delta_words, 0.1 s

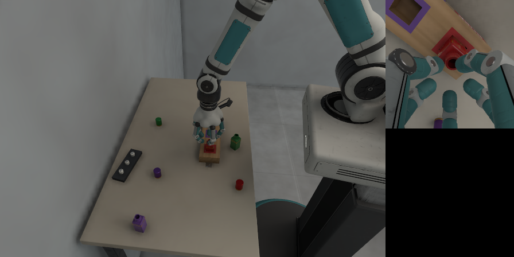R 44 667 662, 0 100 0, -31 0 -95, 33, tips 0 -24 146, 23 -8 147, 14 20 147, -14 20 147, -23 -8 147. Base. Camera 771, -1 68 73, 100 2 0

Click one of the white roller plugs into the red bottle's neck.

R left 34 up 7 near 11 ccw 4 open 1t500500501i500500500m500500500r500500500l500500500
